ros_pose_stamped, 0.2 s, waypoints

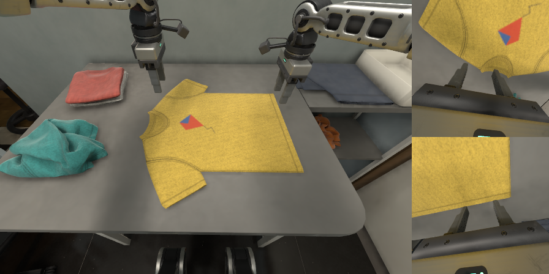R 571 -239 845, 0 0 -100, 100 -1 0, 56. L 571 139 885, -1 0 -100, -100 1 1, 56. Base. Head 0 50. Camera 117 0 1175, 64 0 -77, 0 -100 0
right_pose: {position: {x: 0.5708, y: -0.2389, z: 0.8454}, orientation: {x: -0.711, y: -0.703, z: 0.001, w: 0.001}}
right_gripper: {position: 0.0557}
left_pose: {position: {x: 0.5711, y: 0.1386, z: 0.8853}, orientation: {x: 0.704, y: -0.710, z: -0.001, w: 0.003}}
left_gripper: {position: 0.0557}
base: {forward: 0.0000, left: 0.0000, turn_left: 0.000}
head: {pan: 0.000, tilt: 0.879}

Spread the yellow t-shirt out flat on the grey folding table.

right_pose: {position: {x: 0.5738, y: -0.2379, z: 0.8274}, orientation: {x: -0.712, y: -0.703, z: 0.001, w: 0.001}}
left_pose: {position: {x: 0.5771, y: 0.1436, z: 0.8453}, orientation: {x: 0.703, y: -0.711, z: 0.000, w: 0.003}}
base: {forward: -0.0002, left: 0.0000, turn_left: 0.000}
